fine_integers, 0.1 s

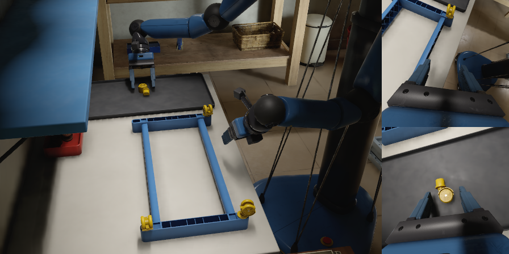R 504 -506 27, 29 60 -74, 90 -44 -1, 66. L 468 23 93, -13 -63 -76, -98 20 0, 71. Base. Camera 1122 781 801, -45 -69 -56, -84 55 0
50398,-50579,2701,-22230,-13873,-8462,6627,46806,2342,9252,16057,-19617,5811,7091,0,0,0

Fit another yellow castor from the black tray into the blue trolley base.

50450,-50542,2517,-22274,-13905,-8566,2627,46806,2349,9248,16055,-19616,5811,7091,0,2,0
